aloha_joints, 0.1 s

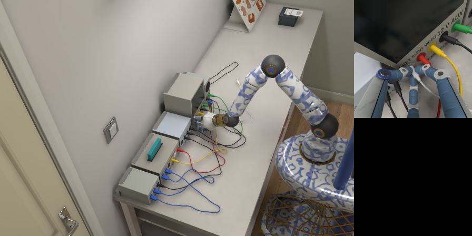R joints 13 44 24 118 37 -44 120, 656 -1 870, 80 -20 -57, -60 -34 -72, 7, tips 0 -9 143, 11 7 145, -9 7 144. Torso joints 512. Base. Camera 68 1230 2287, 35 -61 -71, -90 -43 -8
[0.232, 0.771, 0.425, 2.053, 0.647, -0.774, 2.087, 0.05, 0.000, -0.009, 0.143, 0.011, 0.007, 0.145, -0.009, 0.007, 0.144, 0.512, 0.000, 0.000, 0.000]

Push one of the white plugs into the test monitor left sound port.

[0.231, 0.782, 0.421, 2.033, 0.646, -0.767, 2.081, 0.07, 0.000, -0.002, 0.139, -0.020, -0.004, 0.122, 0.019, -0.002, 0.124, 0.512, 0.000, 0.000, 0.000]
